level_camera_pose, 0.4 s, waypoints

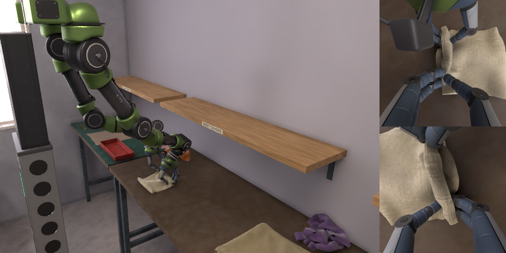R -112 810 1410, -6 100 5, 87 3 50, 8, tips 0 -10 142, 12 12 145, -12 17 145. L -164 770 1496, 39 88 -27, -83 21 -52, 0, tips 0 10 144, 12 -4 145, -12 -5 145. Base. Camera 1607, 0 33 94, 100 0 0
R472702602494600505587503550008t500500500i500500500m500500500 L459692624539588473417521448000t500500500i500500500m500500500 B500500500

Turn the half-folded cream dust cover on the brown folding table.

R471702602493600504587504550003t500501500i500497500m500495500 Lt500495498i500505498m500505498
